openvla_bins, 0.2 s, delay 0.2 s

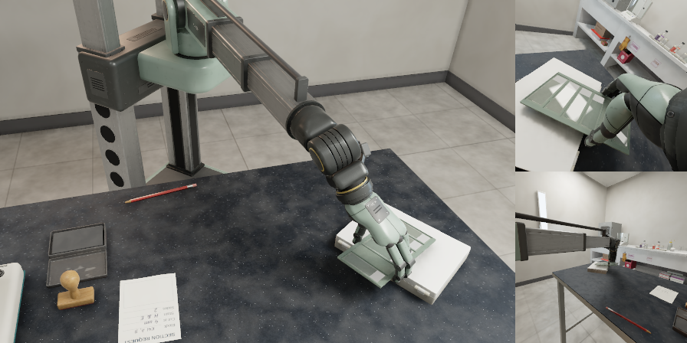R 232 156 867, 6 76 65, 70 43 -57, 91, tips 15 -5 124, 20 101 126, 4 100 125, -12 100 121. Camera 701, 2 -80 -60

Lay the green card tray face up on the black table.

125 127 129 128 129 129 202 128 128 128 128 128 128 128 128 128 128 128 128
